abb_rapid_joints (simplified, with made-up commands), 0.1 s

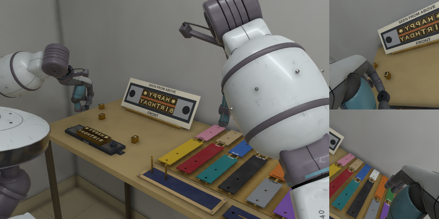R joints 162 62 -61 109 -89 110 -133, 650 -320 287, 0 0 -100, 100 0 0, 119, tips 21 -14 152, 30 130 154, 6 130 155. L joints 154 68 -74 126 75 -108 79, 682 332 102, 3 1 -100, -87 -49 -3, 9, tips 24 -37 133, 27 -77 135, 9 -56 78. Torso joints 79. Base. Camera 24 -616 562, 71 59 -38, 64 -77 1
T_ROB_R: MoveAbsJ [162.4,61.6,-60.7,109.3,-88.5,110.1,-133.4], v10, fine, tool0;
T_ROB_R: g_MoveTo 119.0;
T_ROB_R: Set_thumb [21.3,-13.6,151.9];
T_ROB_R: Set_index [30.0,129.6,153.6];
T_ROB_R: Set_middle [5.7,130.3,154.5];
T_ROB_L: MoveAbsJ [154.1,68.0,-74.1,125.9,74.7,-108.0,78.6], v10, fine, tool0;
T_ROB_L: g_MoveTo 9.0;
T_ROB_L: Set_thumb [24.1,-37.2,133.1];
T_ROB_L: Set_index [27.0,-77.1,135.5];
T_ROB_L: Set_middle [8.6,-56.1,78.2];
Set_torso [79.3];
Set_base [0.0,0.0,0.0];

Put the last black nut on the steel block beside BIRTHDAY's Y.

T_ROB_R: MoveAbsJ [162.4,61.6,-60.7,109.3,-88.6,110.2,-133.5], v10, fine, tool0;
T_ROB_L: MoveAbsJ [154.1,72.2,-75.8,128.2,73.4,-111.0,83.0], v400, fine, tool0;
T_ROB_L: g_MoveTo 0.0;
T_ROB_L: Set_thumb [25.0,-42.6,131.5];
T_ROB_L: Set_index [27.4,-72.4,133.0];
T_ROB_L: Set_middle [8.6,-56.2,78.1];
Set_base [-0.1,0.0,0.0];
